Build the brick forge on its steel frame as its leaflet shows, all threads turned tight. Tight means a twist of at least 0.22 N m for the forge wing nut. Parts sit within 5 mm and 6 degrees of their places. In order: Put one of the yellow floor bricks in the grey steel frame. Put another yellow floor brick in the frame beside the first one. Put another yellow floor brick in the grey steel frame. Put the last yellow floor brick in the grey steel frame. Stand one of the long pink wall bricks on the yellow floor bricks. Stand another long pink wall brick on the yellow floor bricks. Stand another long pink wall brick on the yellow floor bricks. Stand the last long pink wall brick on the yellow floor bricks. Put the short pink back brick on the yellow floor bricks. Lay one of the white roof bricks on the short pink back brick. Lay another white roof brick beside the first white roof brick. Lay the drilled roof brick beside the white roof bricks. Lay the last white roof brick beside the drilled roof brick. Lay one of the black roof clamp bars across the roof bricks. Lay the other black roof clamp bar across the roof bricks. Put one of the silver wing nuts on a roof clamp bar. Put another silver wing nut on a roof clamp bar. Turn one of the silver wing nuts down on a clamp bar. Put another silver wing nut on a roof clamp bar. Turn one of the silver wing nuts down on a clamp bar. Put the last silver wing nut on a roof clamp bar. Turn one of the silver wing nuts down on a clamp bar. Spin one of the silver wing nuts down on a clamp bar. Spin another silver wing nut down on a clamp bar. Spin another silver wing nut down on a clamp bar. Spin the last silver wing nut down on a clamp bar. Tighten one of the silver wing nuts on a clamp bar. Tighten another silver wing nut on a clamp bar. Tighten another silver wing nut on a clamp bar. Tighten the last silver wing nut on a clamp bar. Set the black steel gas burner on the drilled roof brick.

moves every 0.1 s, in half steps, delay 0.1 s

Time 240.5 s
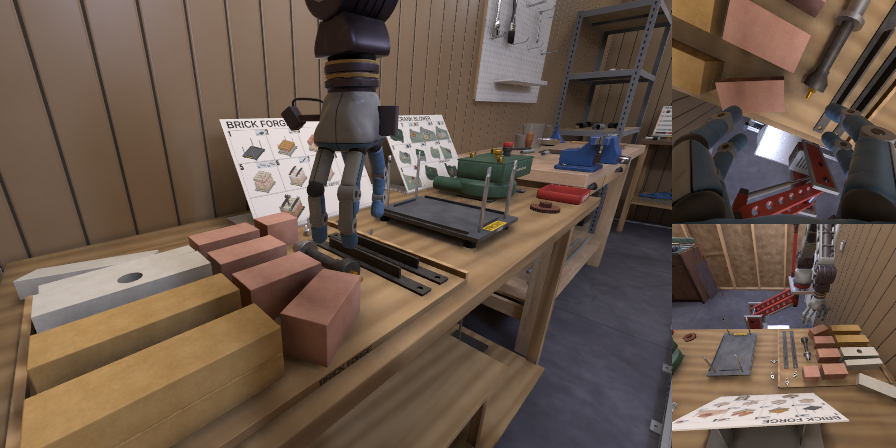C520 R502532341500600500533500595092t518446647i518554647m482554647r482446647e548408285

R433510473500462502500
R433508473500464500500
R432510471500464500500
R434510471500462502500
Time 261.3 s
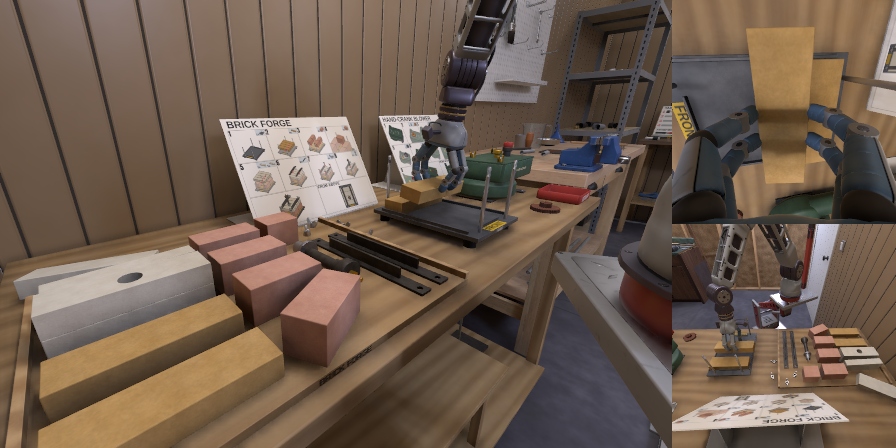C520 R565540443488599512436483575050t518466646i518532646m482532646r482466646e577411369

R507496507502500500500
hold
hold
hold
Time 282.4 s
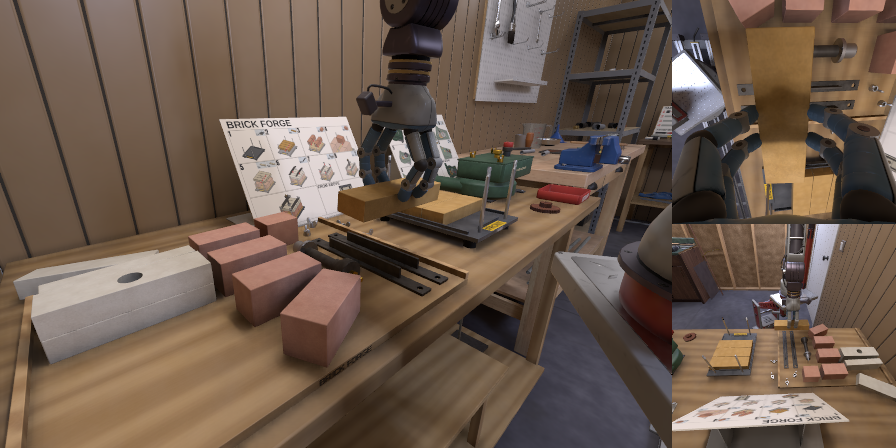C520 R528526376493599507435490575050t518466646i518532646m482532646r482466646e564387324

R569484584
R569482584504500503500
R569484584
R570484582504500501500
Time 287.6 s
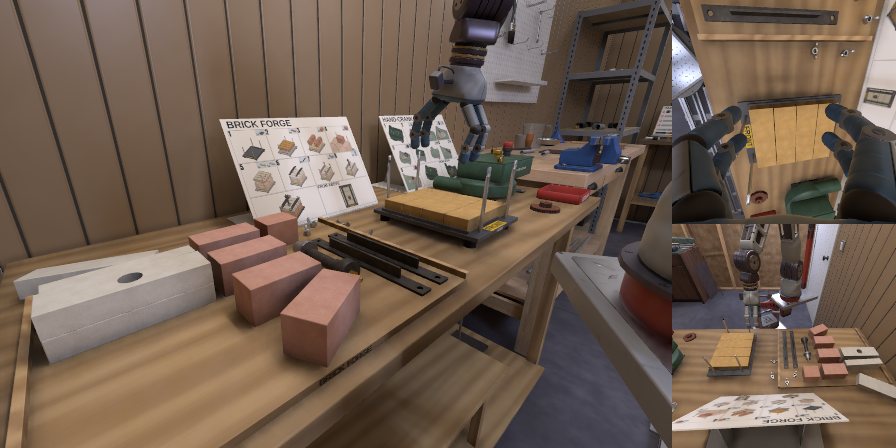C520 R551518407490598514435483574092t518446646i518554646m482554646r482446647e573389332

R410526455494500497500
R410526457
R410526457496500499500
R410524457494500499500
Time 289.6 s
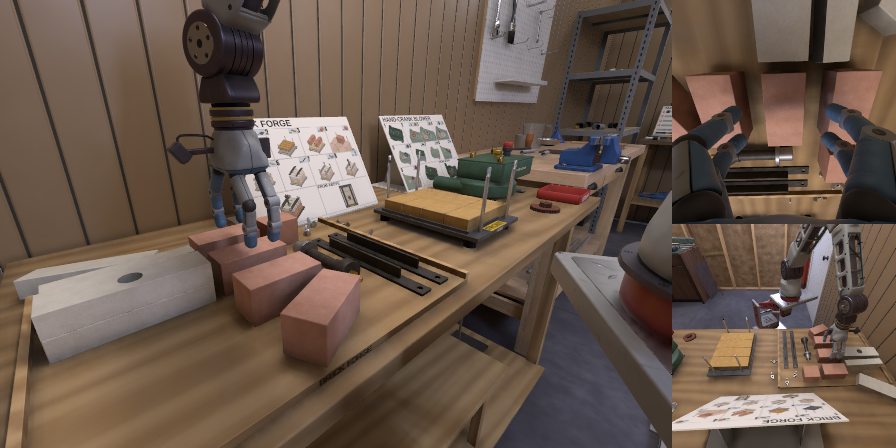C520 R464542365500600500434500576092t518446646i518554646m482554646r482446647e520409332

hold
R502516500500500502500t500505500i500498500m500498500r500502500
R500534500502498502500t500509500i500494500m500494500r500505500
R500542502t500511500i500491500m500491500r500509500
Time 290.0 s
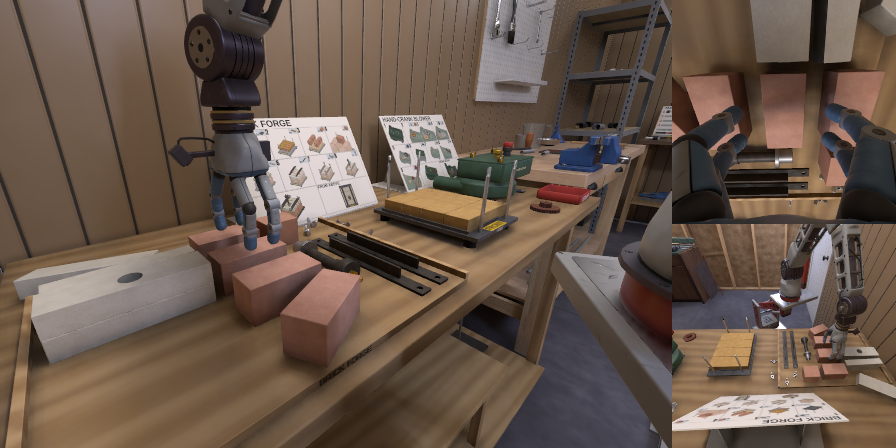C520 R464545365499600500434499575085t518451646i518552646m482552646r482448647e519411333

R498538500t500509500i500489500m500489500r500511500
R500526500i500489500m500489500r500511500
R500514500t500504500i500489500m500489500r500511500
Rt500504500i500489500m500488500r500511500
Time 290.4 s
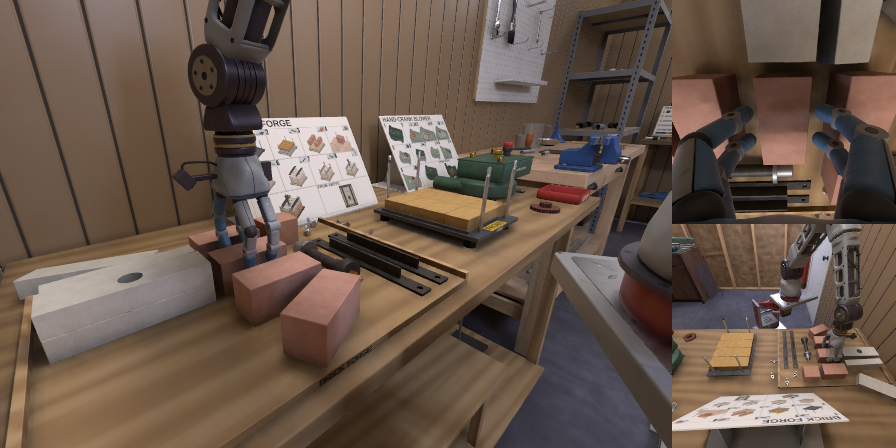C520 R464551365499600501434499575063t518460646i518539646m482539646r482461647e516414335

Rt500506500i500490500m500490500r500511500
R500500500t500508500i500495500m500495500r500499500
Rt500504500i500501500m500501500r500499500
Rt500505499i500491498m500491498r500510498
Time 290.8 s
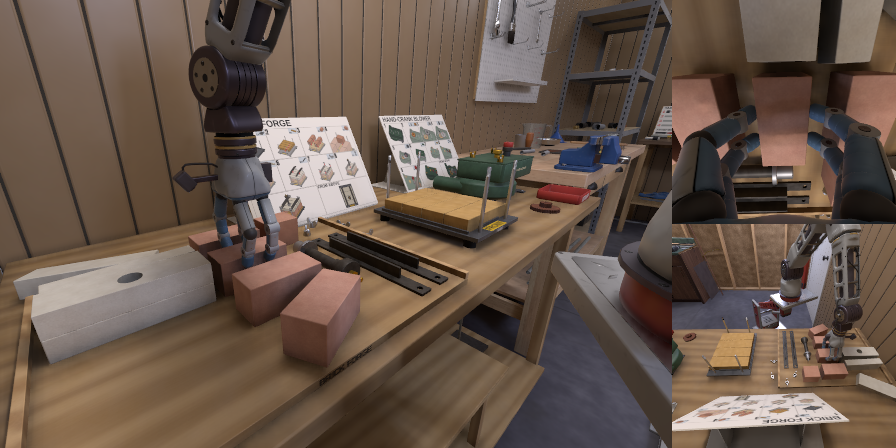C520 R464551365499600501434499575053t518465646i518534646m482534646r482465647e516414335

Rt500516496i500474493m500474493r500528493
Rt500526492i500460485m500460485r500540486
Rt500529491i500457483m500458483r500542484
R500494500t500528491i500458483
R500472500
R500442500i500459483
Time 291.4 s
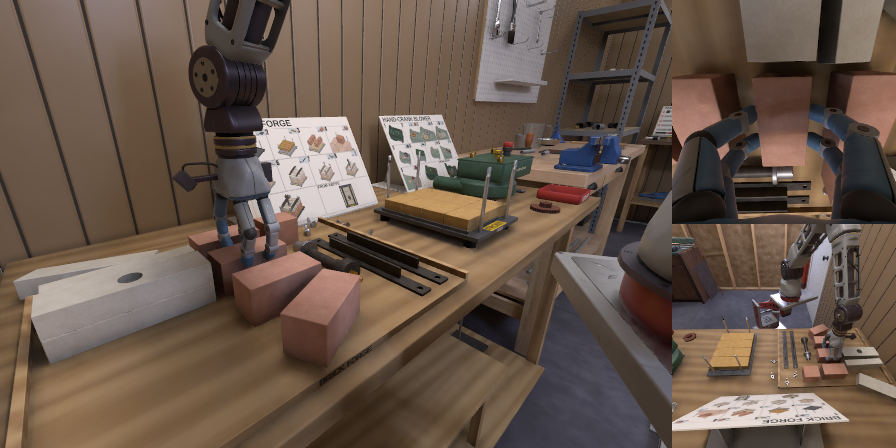C520 R464549365499600501434499575050t518466646i518532646m482532646r482466646e517413334

R505416505500498502500
R516402515500494500500
R537416534500484500500
R558440552500476500500
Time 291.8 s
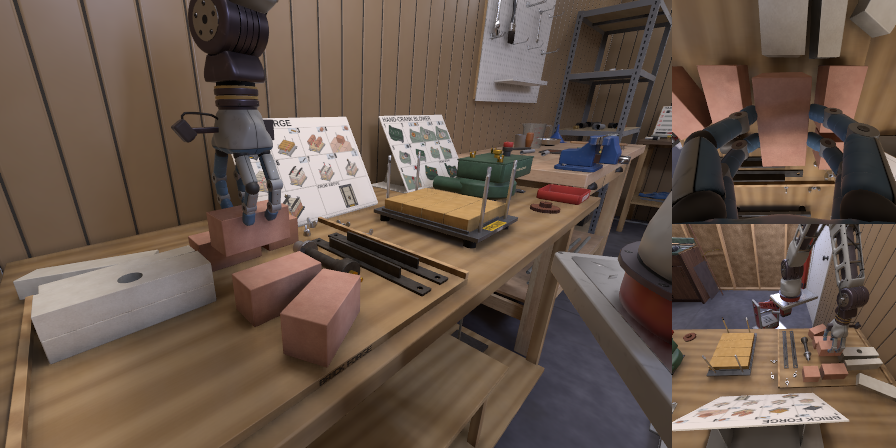C520 R468531369498600501429498571050t518466646i518532646m482532646r482466646e528403331

R573460564500470498500
R578470567500468498500
R578476569500468498500
R578474569500468500500
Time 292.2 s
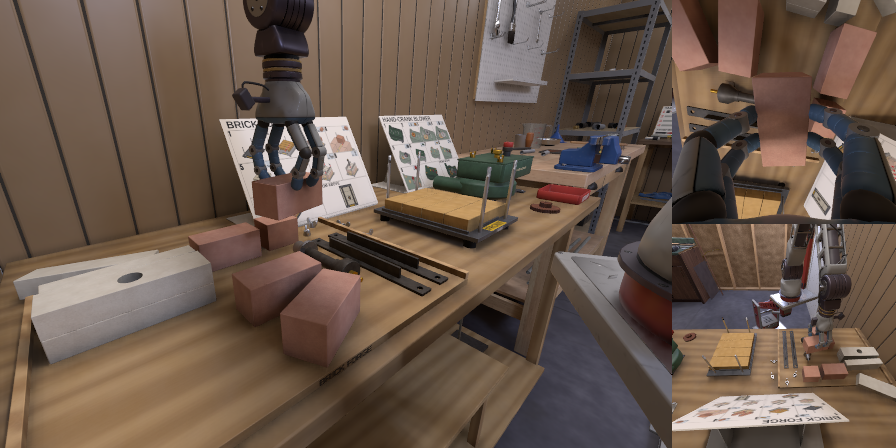C520 R484524384499600500415499552050t518466646i518532646m482532646r482466646e539399335

R578474569500468500500
R580474570500468498500
R578476571500468498500
R578474569500468498500
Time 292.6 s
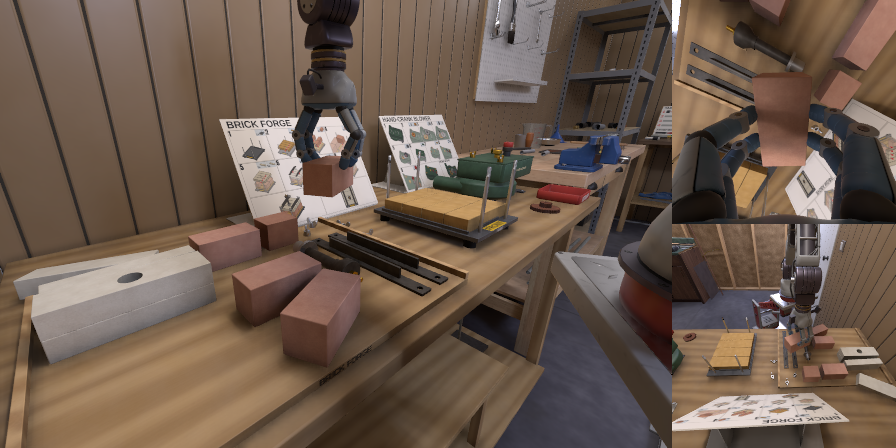C520 R502519399499600500405499530050t518466646i518532646m482532646r482466646e548397339

R578474569502468498500
R578474569502468498500
R578474571500468500500
R578474571500468500500
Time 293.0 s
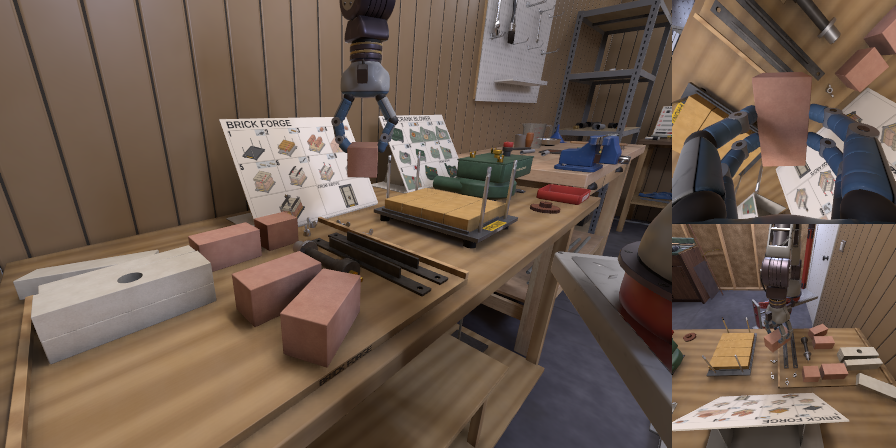C520 R519513414499600500400499506050t518466646i518532646m482532646r482466646e556397344

R578474571500466498500
R578474569500466498500
R578478569500468498500
R578480569500468498500
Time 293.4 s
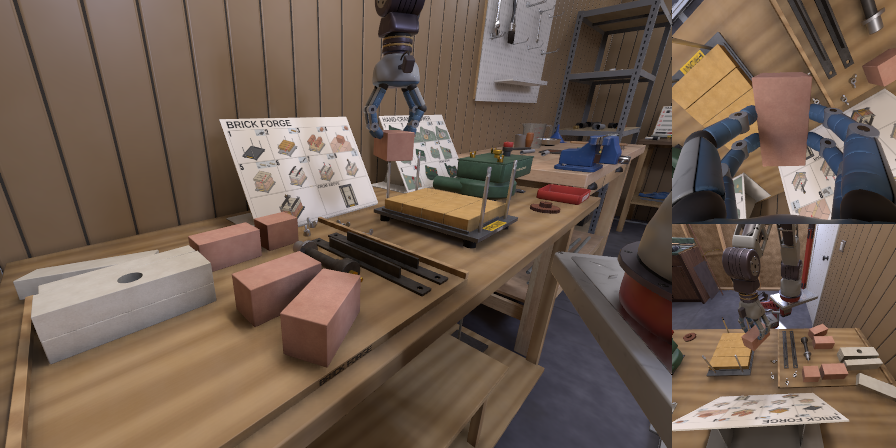C520 R537508430499600500402499481050t518466646i518532646m482532646r482466646e563399351

R580488572502468500500
R580494572502468500500
R580498572500466500500
R579498574500466498500
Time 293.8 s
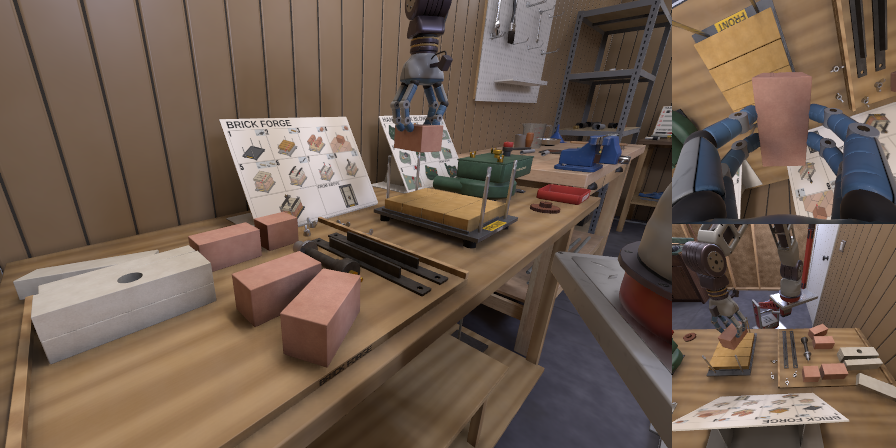C520 R554507446499600500410499457050t518466646i518532646m482532646r482466646e570404360

R579498574500468498500
R576498569502468500500
R562500555502474500500
R545498538500482500500
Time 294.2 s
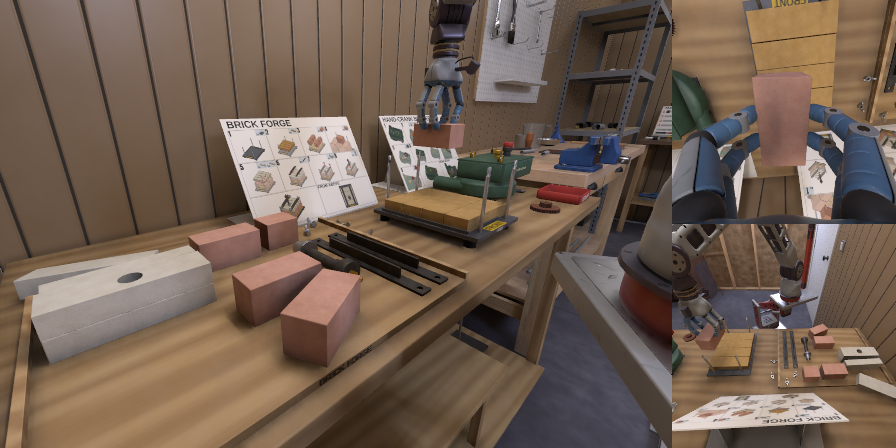C520 R571507460499600500422499437050t518466646i518532646m482532646r482466646e577412370

R521498520
R507498507502498498500
hold
hold
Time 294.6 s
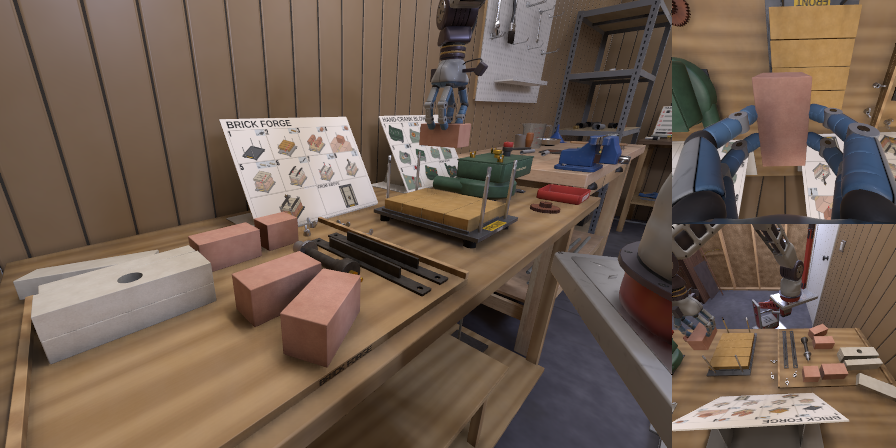C520 R573507463500600500425500434050t518466646i518532646m482532646r482466646e578414372

R498520498500500500500
R496546497500498500500
R498572500
R500586500
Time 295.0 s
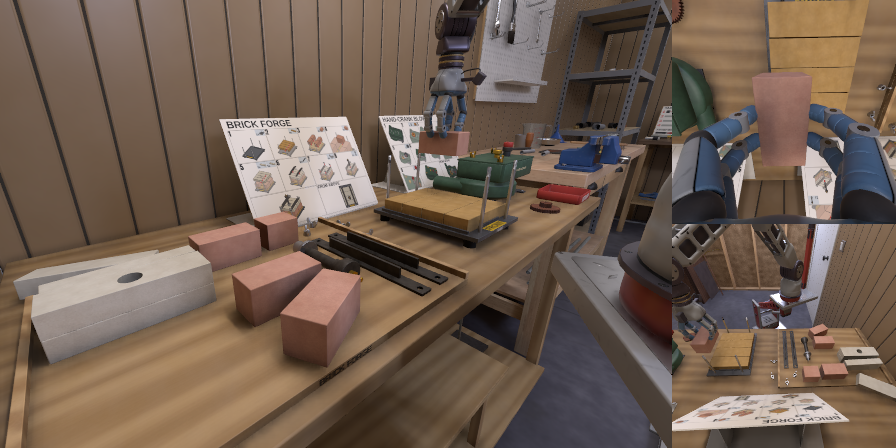C520 R573516462500600500425500434050t518466646i518532646m482532646r482466646e577416375

R500588500
R500582500
R500562500
R500544500
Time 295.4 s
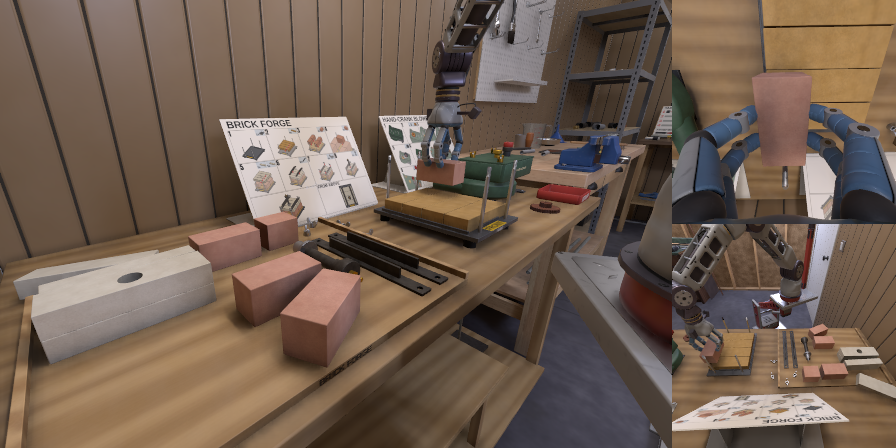C520 R573534462500600500425500434050t518466646i518532646m482532646r482466646e577423380

R500528500
R500522500
hold
R500502500
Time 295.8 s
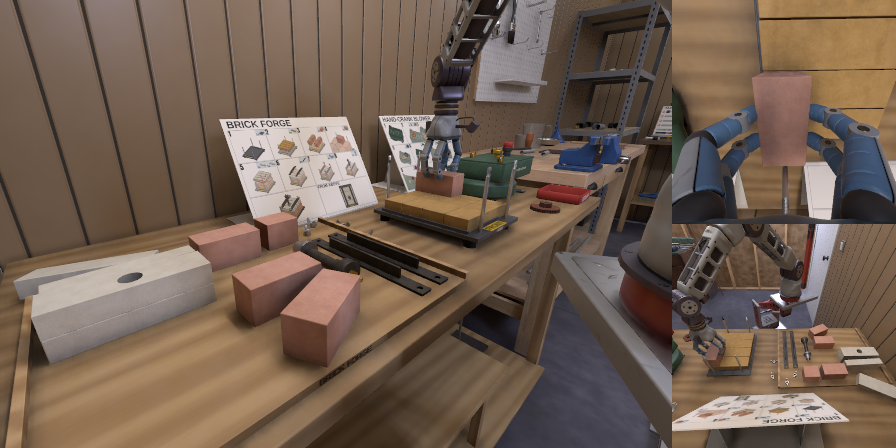C520 R573539462500600500425500434050t518466646i518532646m482532646r482466646e577425382

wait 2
R500504500t500515496i500478494m500478494r500523494
Rt500501500i500499500m500499500r500501500
R500500500t500499500i500501500m500501500r500499500
R498494498
R494472497500502500500t500499500
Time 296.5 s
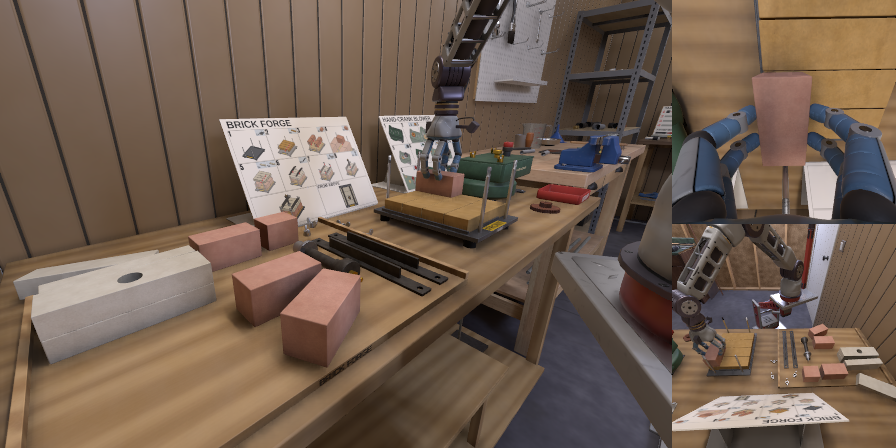C520 R573539462500600500425500434055t518464646i518535646m482534646r482463647e577425382

R489448492500504500500i500501500m500501500r500499500
R469434481500512500500t500496500i500504500m500504500r500496500
R447432465500518500500t500492500i500509500m500509500r500493500
R432436457500524500500t500490500i500512500m500512500r500490500
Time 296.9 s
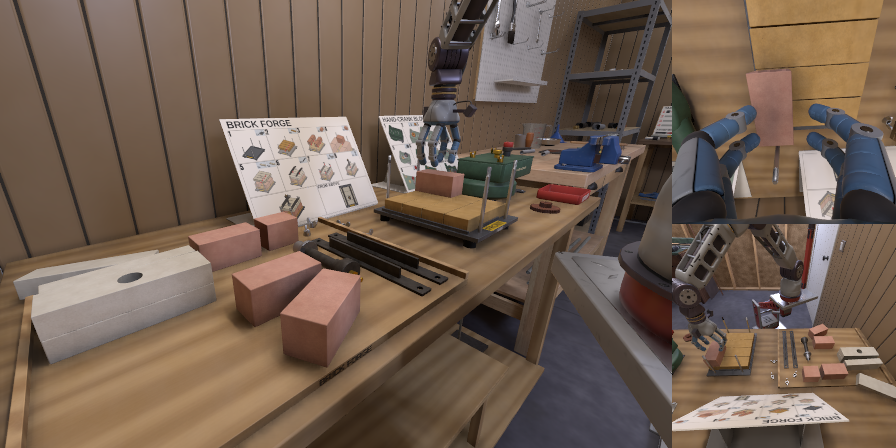C520 R566526458500600500420500440063t518459646i518538646m482538646r482460647e574417375

R427446452500528500500t500489500i500512500m500513500r500489500
R421466449498528500500t500489500i500512500m500512500r500489500
R418482446498530502500t500493500
R414500445498532502500t500497500
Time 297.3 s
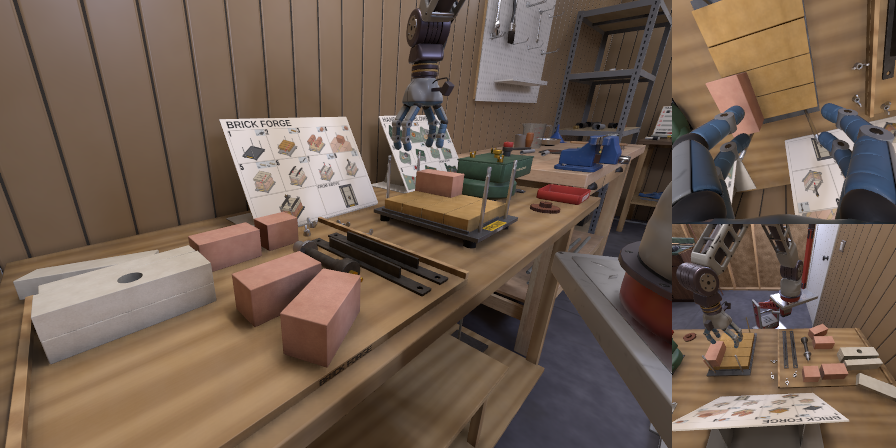C520 R549518447500600500409500459090t518446646i518552647m482552647r482448647e567409365

R414512444500532500500m500502500
R414520445500530500500
R416520446500530500500
R416522446500532502500
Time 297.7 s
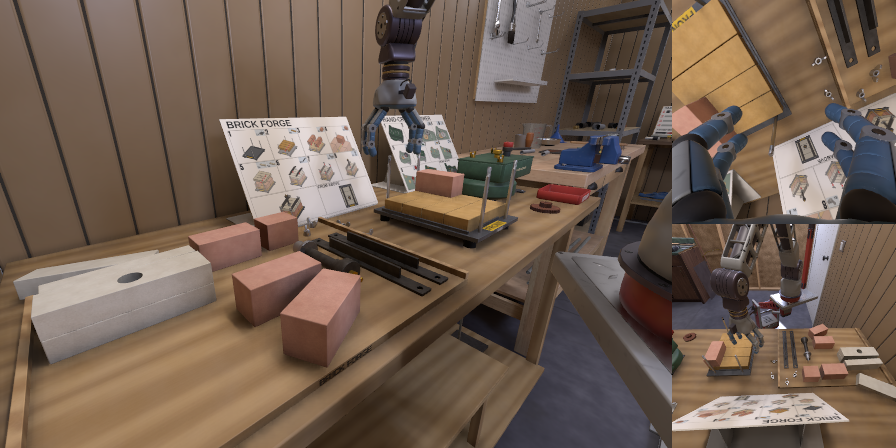C520 R530521435500600500402500482092t518446646i518554646m482554647r482446647e558406360

R414522445500532502500
R414522445498530500500
R414522445498530500500
R416522444500532502500
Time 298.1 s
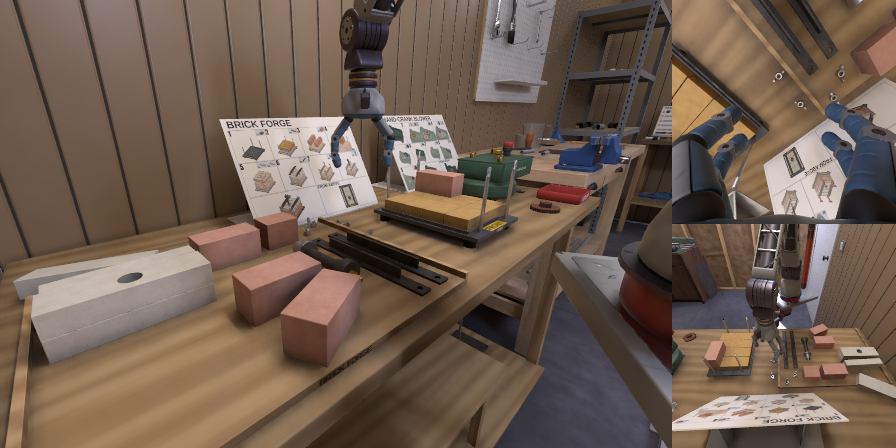C520 R511526423500600500400500505092t518446646i518554646m482554647r482446647e548407356

R416520446500532502500
R416520446500532500500
R414522445500532500500
R414522445500530502500
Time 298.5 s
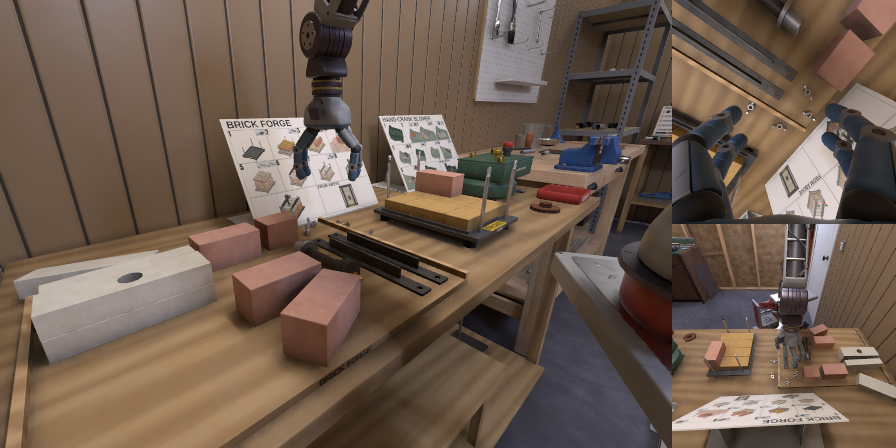C520 R492530411500600500404500530092t518446646i518554646m482554647r482446647e538409352

R414522445500530502500
R416520446500532502500
R416522446500532500500
R416520446500532500500
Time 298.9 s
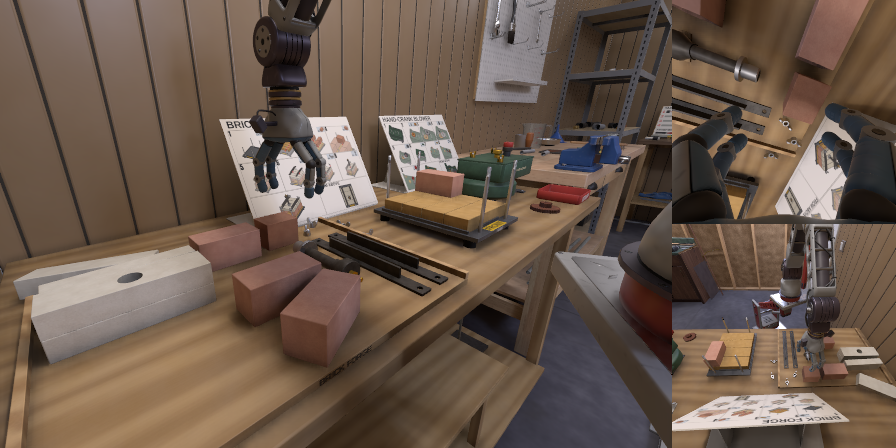C520 R473535399500600500414500551092t518446646i518554646m482554647r482446647e527413348

R414522445500530502500
R413520447500530502500
R419520448500530500500
R436516459500524502500
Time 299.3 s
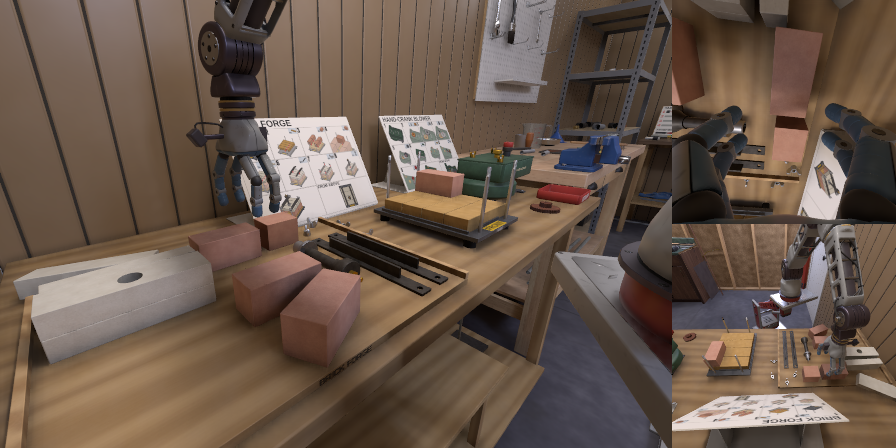C520 R454540387500600500428500570092t518446646i518554646m482554647r482446647e516419343

R454512470500516502500
R476506486
R493502495498502500500
hold
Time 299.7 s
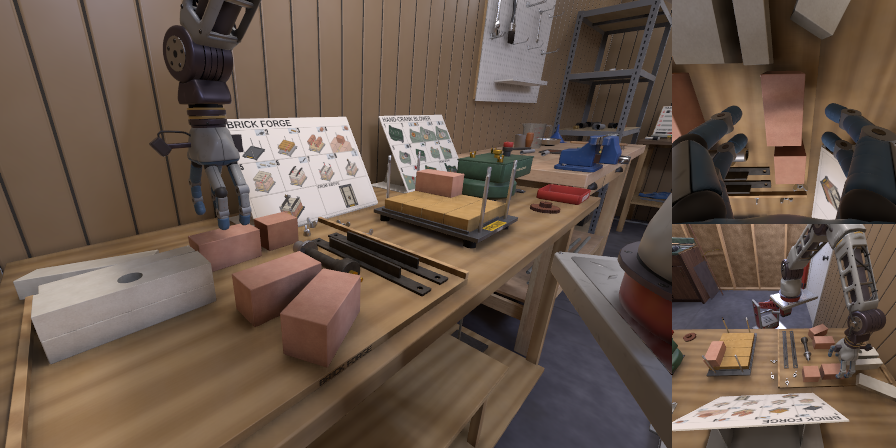C520 R448541383500600500434500575092t518446646i518554646m482554647r482446647e512421342

hold
R502518500502500502500t500503500i500498500m500498500r500501500
R502534500t500507500i500494500m500495500r500505500
R500542500t500510500i500491500m500491500r500508500
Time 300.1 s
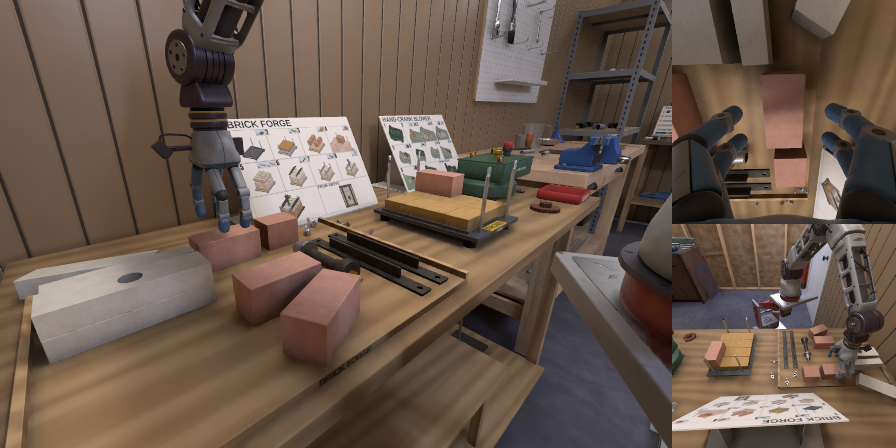C520 R448545383499600500434499575086t518449646i518552646m482552647r482448647e511423342

R500540500t500510500i500489500m500489500r500511500
R500528500t500507500i500489500m500489500r500511500
R500514500t500504500i500489500m500489500r500512500
R500506500t500504500i500489500m500489500r500512500
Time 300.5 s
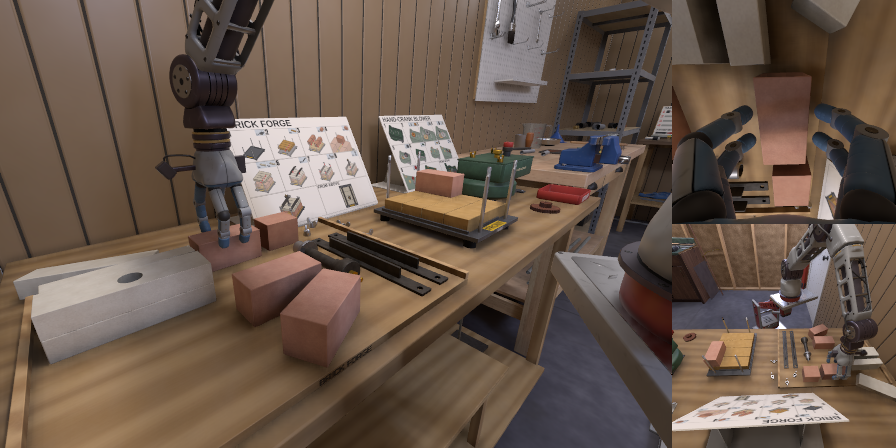C520 R448551383499600500434499575063t518459646i518539646m482539647r482461647e509426344

Rt500506500i500490500m500489500r500511500
Rt500508500i500499500m500495500r500500499
Rt500503500i500499500m500499500r500501500
Rt500506499i500487497m500487497r500514497
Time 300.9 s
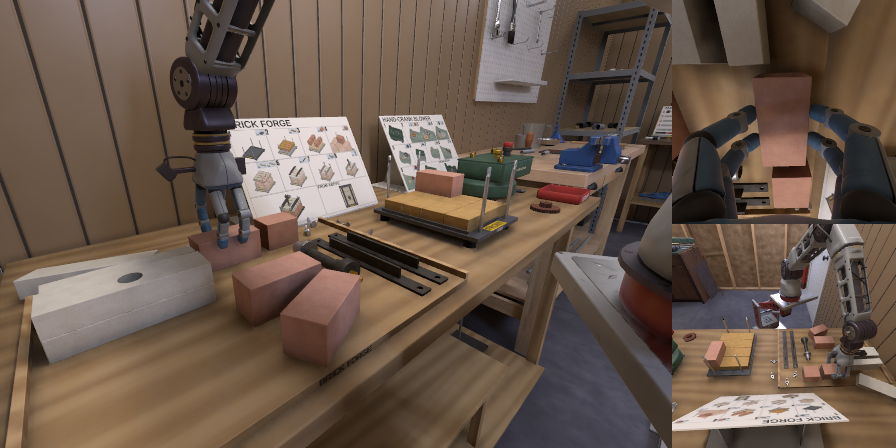C520 R448552383499600500434499575054t518465647i518534647m482534647r482465647e509426344

Rt500517496i500470491m500471491r500531492
Rt500528491i500458483m500458483r500543483
Rt500528491i500459483r500543483
R500494500m500459483
R500472500
R502446500
R506420503500498500500
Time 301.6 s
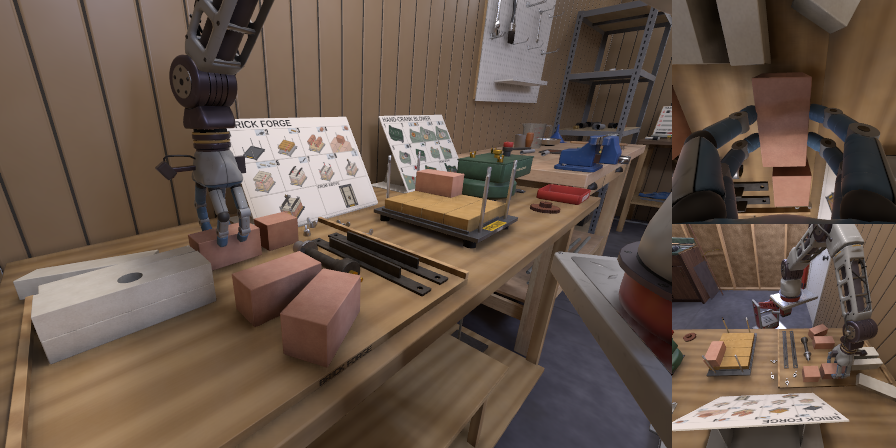C520 R448548383499600500434499575050t518466646i518532646m482532646r482466646e511423342

R513406508500494500500
R535416520500484500500
R559438534500472500500
R574458544500466500500
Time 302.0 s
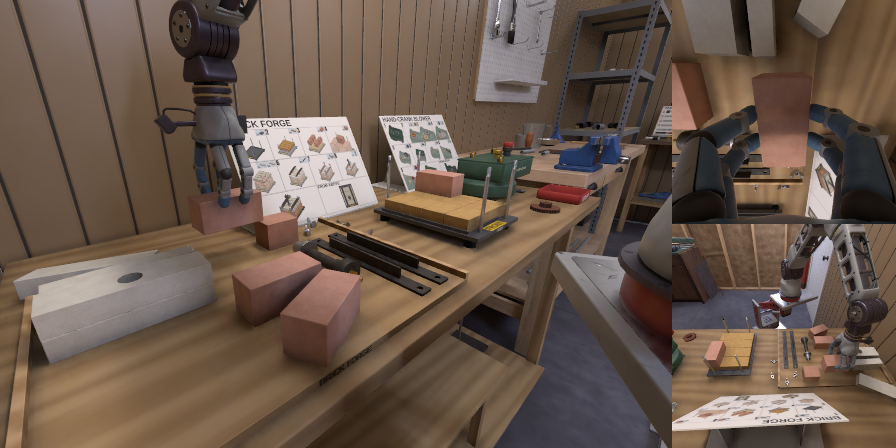C520 R454530386499600500428499569050t518466646i518532646m482532646r482466646e521413341

R578470545500466498500
R578478545500466498500
R578476545500464500500
R580476545500464500500
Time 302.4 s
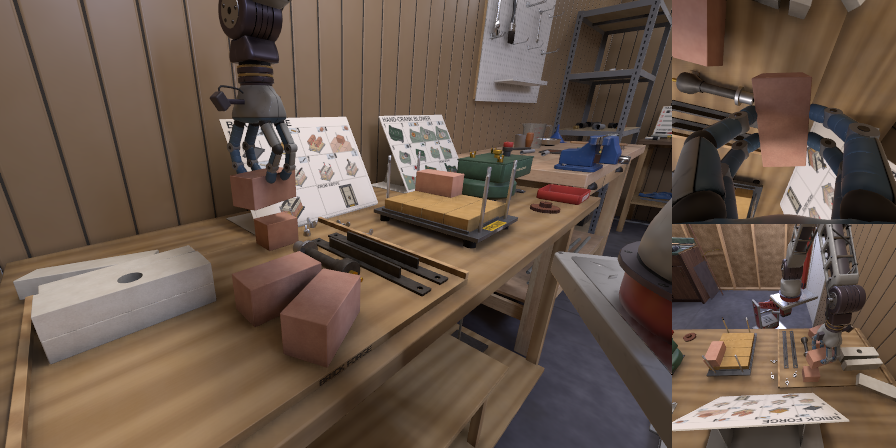C520 R471524396499600500412499547050t518466646i518532646m482532646r482466646e532407343

R580476545500464498500
R578476545500464498500
R578476545500464498500
R578476545500464498500
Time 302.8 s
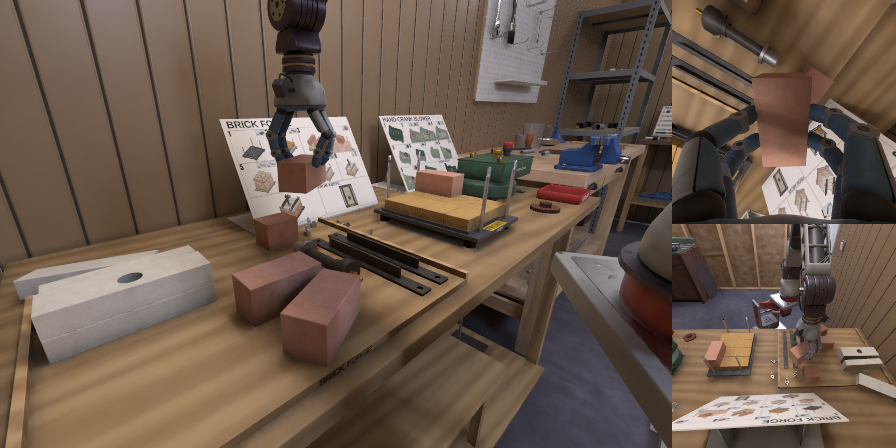C520 R488519406499600500402499522050t518466646i518532646m482532646r482466646e541403346

R578476545500466498500
R578476545500466500500
R578476545500464500500
R578476545500464498500
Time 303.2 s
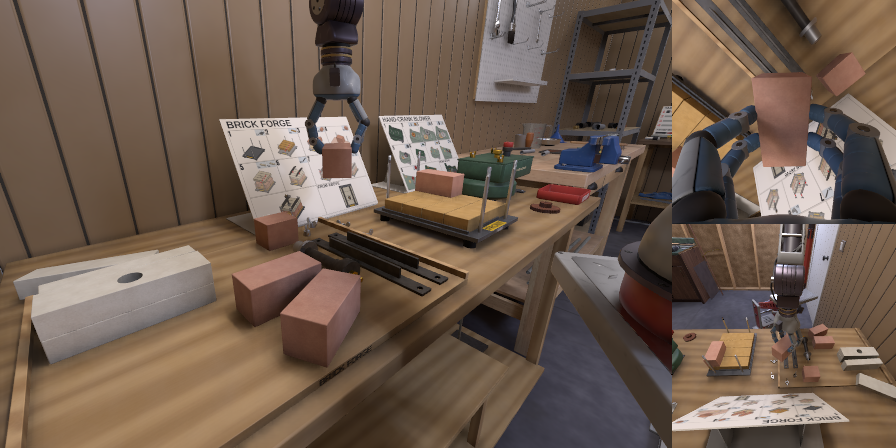C520 R506514416499600500400499495050t518466646i518532646m482532646r482466646e550401348

R578474545500464498500
R578476545500464498500
R578478545500466500500
R578480545500466500500
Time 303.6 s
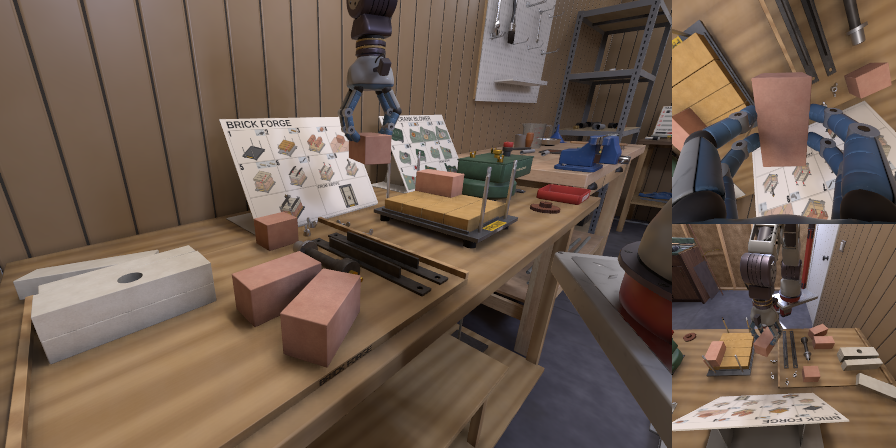C520 R523509426500600500405500468050t518466646i518532646m482532646r482466646e558400351

R578482545500464498500
R576490545500464498500
R572494542500466500500
R559496534502474500500
